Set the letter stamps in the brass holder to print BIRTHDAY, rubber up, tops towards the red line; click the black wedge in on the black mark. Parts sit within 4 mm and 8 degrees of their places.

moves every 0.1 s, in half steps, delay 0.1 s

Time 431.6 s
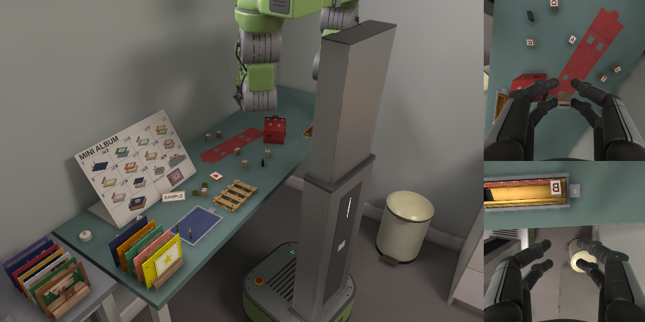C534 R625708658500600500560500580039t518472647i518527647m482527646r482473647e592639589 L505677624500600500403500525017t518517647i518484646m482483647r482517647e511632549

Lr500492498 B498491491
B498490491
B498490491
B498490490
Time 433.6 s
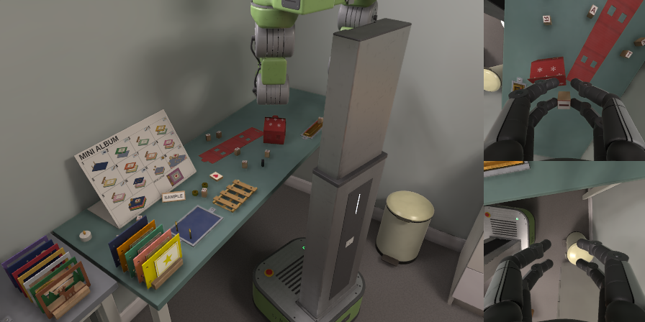C534 R650708659500600500567500574039t518472647i518527647m482527646r482473647e611639593 L527677637500600500406500534017t518517647i518484646m482483647r482517647e526632562

B498490491
B498491491
B498490490
B498490490
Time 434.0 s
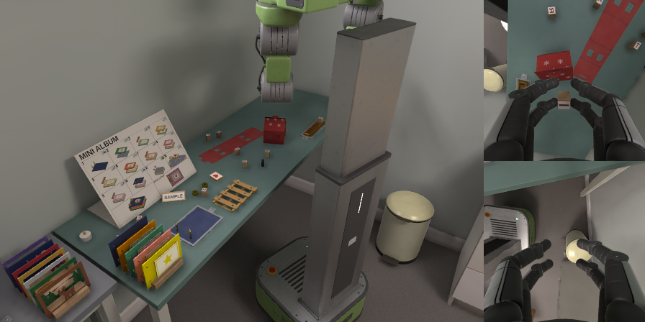C534 R657708659500600500569500572039t518472647i518527647m482527646r482473647e616639594 L534677640500600500407500537017t518517647i518484646m482483647r482517647e531632565

B498491491
Lm500508497 B499492492
B499493493
B499494494
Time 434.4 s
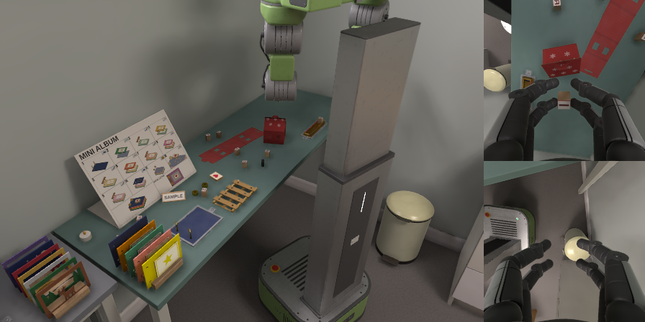C534 R664708659500600500571500570039t518472647i518527647m482527646r482473647e621639595 L540677643500600500408500539017t518517647i518484646m482483646r482517647e535632568

B499495496
Lm500508498 B500497497
B500498499
B499495495
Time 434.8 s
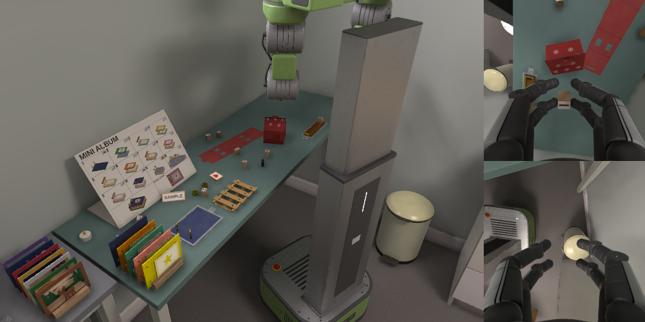C534 R666708659500600500572500570039t518472647i518527647m482527646r482473647e623639595 L543677644500600500408500540017t518517647i518484646m482483647r482517647e536632569

B497485486
B494472473
B492461463
B490456458
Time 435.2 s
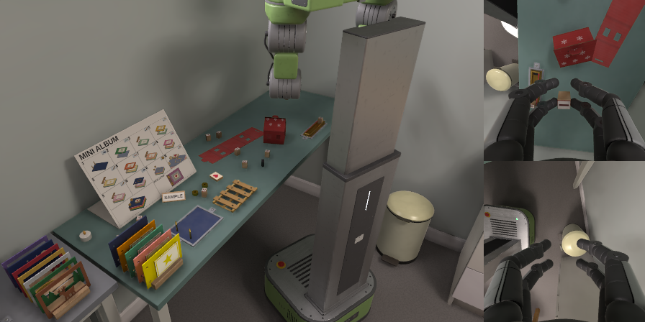C534 R683707656501600500576499564039t518472647i518527647m482527646r482473647e637639596 L558677650501600500411501546017t518517647i518484646m482483647r482517647e549632577

B490455457
B491458460
Lm500509497 B494468469
B496481481
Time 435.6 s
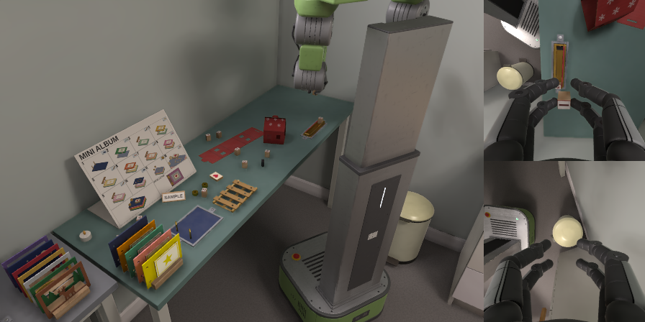C534 R716709652499600500584501555039t518472647i518527647m482527646r482473647e660639596 L592677660499600499417499556017t518517647i518484646m482483647r482517647e570632587

hold
hold
hold
hold
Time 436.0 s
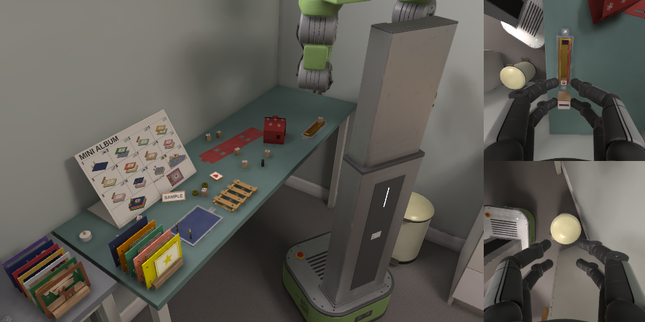C534 R716708650501600500584499554039t518472647i518527647m482527646r482473647e661639596 L591677660500600500418500557017t518517647i518484646m482483647r482517647e572632588

hold
hold
hold
hold
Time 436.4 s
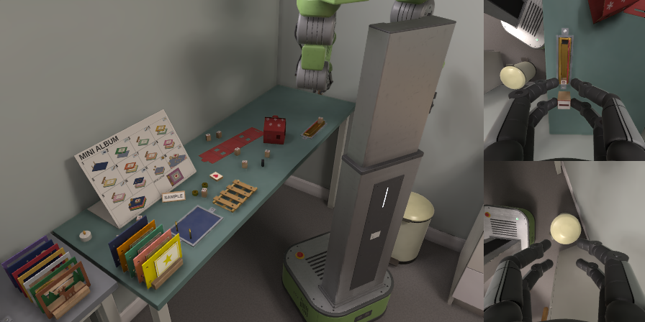C534 R718709650500600500584500554039t518472647i518527647m482527646r482473647e662639596 L594677660499600500418500557017t518517647i518484646m482483647r482517647e572632588

hold
Lm500509496
hold
hold
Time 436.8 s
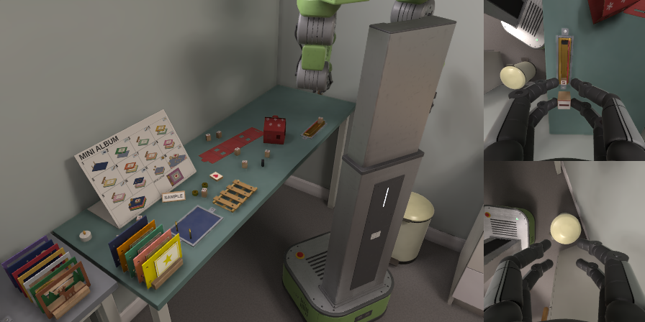C534 R717708650500600500584500554039t518472647i518527647m482527646r482473647e662639596 L593677660500600500418500557017t518517647i518484646m482484646r482517647e572632588

hold
Lm500508497
hold
L497498496
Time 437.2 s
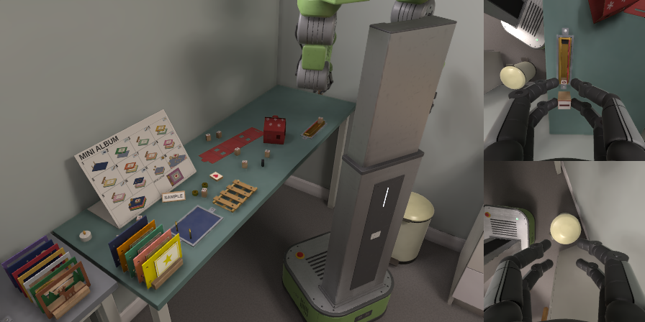C534 R717709650500600500584500554039t518472647i518527647m482527646r482473647e662639596 L593677660500600500418500557017t518517647i518484646m482484646r482517647e572632588

hold
Lm500508498
hold
L501502498
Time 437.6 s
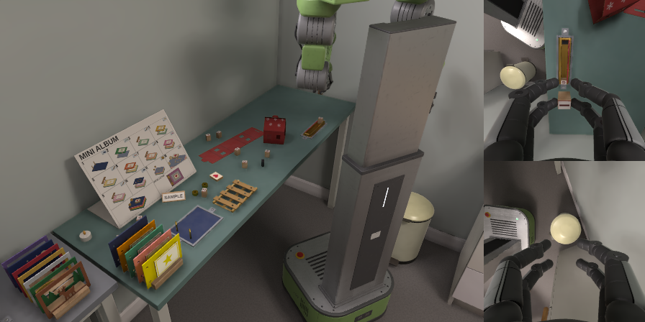C534 R717708650500600500584500554039t518472647i518527647m482527646r482473647e662639596 L593677660500600500418500557017t518517647i518484646m482483646r482517647e572632588

L500516496
L499538493
R499498497 L500568491
L498594490
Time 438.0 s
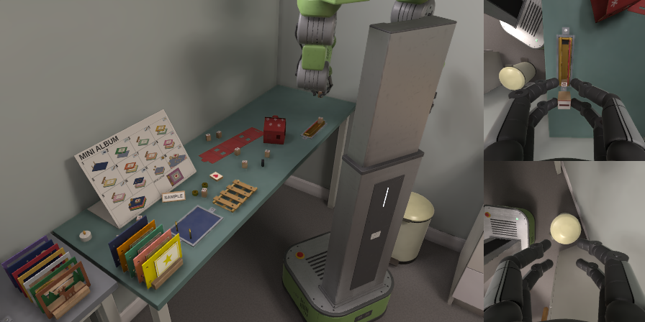C534 R717708650500600500584500554039t518472647i518527647m482527646r482473647e662639596 L593685659500600499418500557017t518517647i518484646m482483646r482517647e572636587

L498606490
L500602491503500499500
L500582491
L499558493
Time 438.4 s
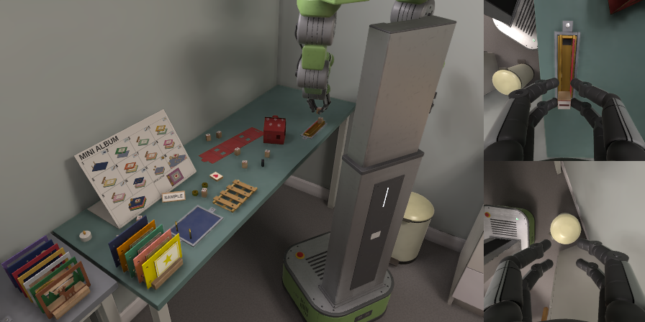C534 R717708650500600500584500554039t518472647i518527647m482527646r482473647e662639596 L593706658500600500418500557017t518517647i518484646m482483646r482517647e571643584

L498534495
L500516496
L499506497m500508498
Lr500491497
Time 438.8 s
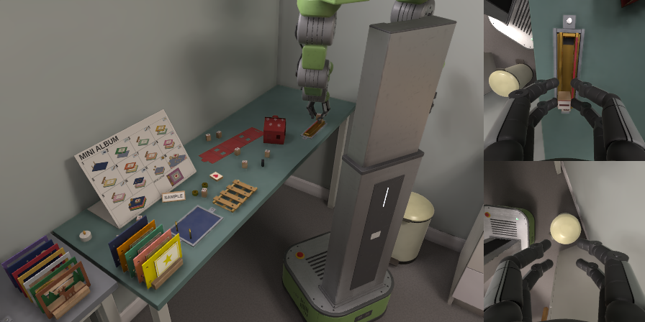C534 R717708650500600500584500554039t518472647i518527647m482527646r482473647e662639596 L593712658500600500418500557017t518517647i518484646m482483647r482517647e571644583

L499498497
hold
hold
L500498500
L503500508m500508497
